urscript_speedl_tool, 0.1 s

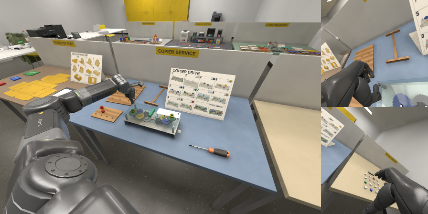R 567 374 -17, 24 91 35, 51 -42 75, 96, tips 15 -12 123, 21 106 124, 4 106 125, -13 107 122, -28 104 102. L -194 481 652, 5 100 1, 7 1 -100, 10, tips 18 -29 107, 17 -65 108, 6 -43 74, -10 -40 66, -22 -40 59. Base. Head 37 38. Camera 597, -1 64 77, 100 2 0

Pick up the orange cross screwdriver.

speedl(in_tool([0.000, 0.000, 0.000, 0.00, 0.00, 0.00]), a=5) # right
rq_move(0) # right
set_thumb([0.000, 0.000, 0.000]) # right
set_index([0.000, 0.000, 0.000]) # right
set_middle([0.000, 0.000, 0.000]) # right
set_ring([0.000, 0.000, 0.000]) # right
set_little([0.000, 0.000, 0.000]) # right
speedl(in_tool([0.000, 0.000, 0.000, 0.00, 0.00, 0.00]), a=5) # left
rq_move(228) # left
set_thumb([0.000, 0.000, 0.000]) # left
set_index([0.000, 0.000, 0.000]) # left
set_middle([0.000, 0.000, 0.000]) # left
set_ring([0.000, 0.000, 0.000]) # left
set_little([0.000, 0.000, 0.000]) # left
set_base([0.000, 0.000, 0.00])
set_head([0.00, 0.00])
